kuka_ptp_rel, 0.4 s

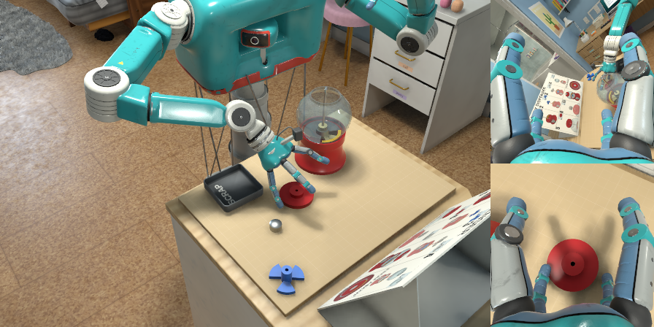R joints 71 69 -74 115 -127 41 -1, 548 -198 65, 61 39 -69, -1 -86 -50, 126, tips 0 -72 124, 71 0 124, 0 74 123, -54 0 128. L joints 57 31 12 132 -95 80 -76, 373 119 410, 35 -93 -7, -94 -35 0, 126, tips 0 73 123, 73 0 123, 0 -73 123, -73 0 123. Torso joints 375. Camera 1170 -707 863, -64 37 -68, 53 85 -4

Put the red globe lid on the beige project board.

R: PTP_REL {A1 4.37, A2 5.91, A3 1.14, A4 4.35, A5 8.85, A6 1.07, A7 -4.24}
R: SET_middle({middle_x 0.0, middle_y -15.3, middle_z 8.3})
R: SET_ring({ring_x 9.8, ring_y 0.0, ring_z 6.1})
L: PTP_REL {A1 -0.13, A2 -0.06, A3 0.17, A4 0.26, A5 0.04, A6 0.10, A7 0.09}
